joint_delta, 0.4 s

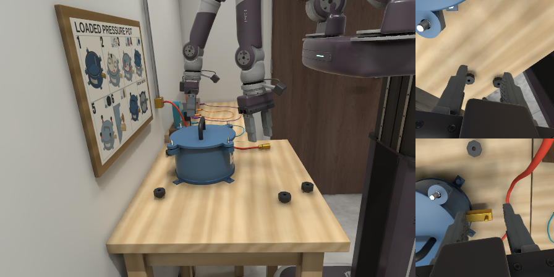R joints 3 62 4 89 12 20 -17, 533 -202 990, 11 7 -99, 4 -100 -6, 51. L joints -30 47 22 112 -2 7 -25, 302 52 975, -12 7 -99, -83 -55 6, 49. Torso joints 909. Base. Camera 396 800 1243, 8 -94 -34, -100 -6 -7

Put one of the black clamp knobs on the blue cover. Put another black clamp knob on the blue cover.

R490610470341511553327503 L491552616539526296630507 B500500500
